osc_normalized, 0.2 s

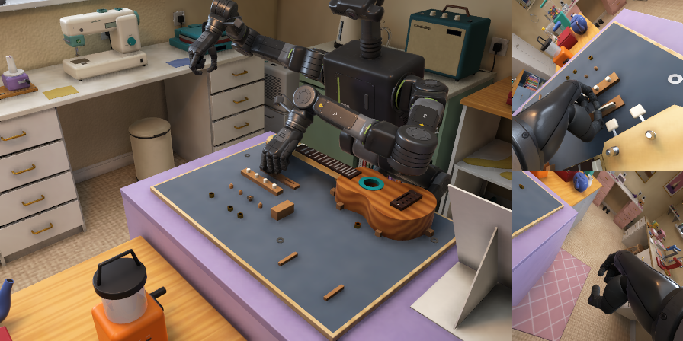R 424 -386 181, 0 0 -100, 100 0 0, 10, tips 18 29 107, 18 65 107, 6 44 74, -10 40 66, -22 39 59. L 501 56 25, 0 0 -100, -100 0 0, 0, tips 18 -38 106, 21 -52 108, 7 -43 66, -9 -40 59, -21 -40 53. Base. Camera 1245 870 686, -55 -66 -51, -77 64 -1

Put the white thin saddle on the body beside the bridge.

[0.000, 0.000, 0.000, 0.000, 0.000, 0.000, 0.78, 0.000, 0.000, 0.000, 0.000, 0.000, 0.000, 0.000, 0.000, 0.000, 0.000, 0.000, 0.000, 0.000, 0.000, 0.000, -0.004, 0.044, 0.076, -0.004, 0.014, -0.047, 1.00, 0.000, 0.000, 0.000, 0.002, 0.006, -0.006, 0.000, -0.003, -0.006, 0.000, 0.000, 0.000, 0.000, 0.000, 0.000, 0.000, 0.000, 0.000]
